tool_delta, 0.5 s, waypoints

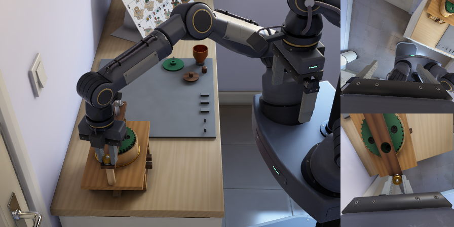R -197 883 866, 0 100 0, 96 0 -28, 24. L 212 577 719, 0 100 0, -25 0 97, 110. Base. Camera 1070, -2 65 76, 100 4 0

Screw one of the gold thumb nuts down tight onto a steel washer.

R500500500500500499515 L500500500500500500500 B500500500
